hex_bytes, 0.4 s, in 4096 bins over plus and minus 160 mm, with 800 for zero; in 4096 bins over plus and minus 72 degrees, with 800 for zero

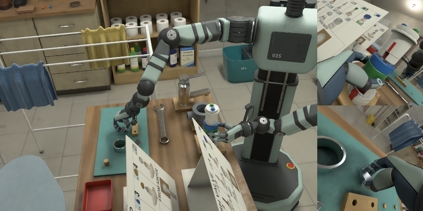R -208 923 1005, 0 100 0, -95 0 32, 20, tips 12 23 105, 20 57 105, 5 56 105, -9 34 55. L 166 858 911, -91 8 40, 40 2 91, 52, tips 16 -8 105, 20 -73 107, 6 -72 105, -9 -37 47. Base. Camera 950, -3 62 78, 100 6 0

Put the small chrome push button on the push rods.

8007FE804800800800FA080281E7FB8007D18078007E97FC8008008008008008008008008008B2800800800800800800800800800800800800800800800
